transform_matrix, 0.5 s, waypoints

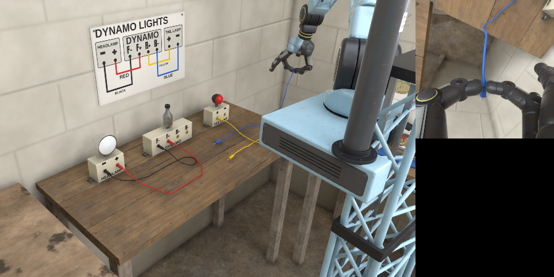R 667 -534 1096, 23 -4 -97, 86 48 18, 3, tips 0 -15 157, 30 94 176, 0 11 159, -30 99 175. Base. Camera -369 865 1692, 66 -56 -50, -64 -77 3
matrix: -0.459 0.859 0.226 0.667 0.877 0.479 -0.043 -0.534 -0.146 0.179 -0.973 1.096; gripper: 0.003; thumb: 0.000 -0.015 0.157; index: 0.030 0.094 0.176; middle: 0.000 0.011 0.159; ring: -0.030 0.099 0.175
base: 0.000 0.000 0.000

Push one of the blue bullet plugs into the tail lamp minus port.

matrix: -0.848 0.435 0.303 0.620 0.513 0.817 0.262 -0.412 -0.134 0.377 -0.916 1.039; gripper: 0.000; thumb: 0.000 0.001 0.146; middle: 0.000 -0.016 0.140; ring: -0.030 0.098 0.175
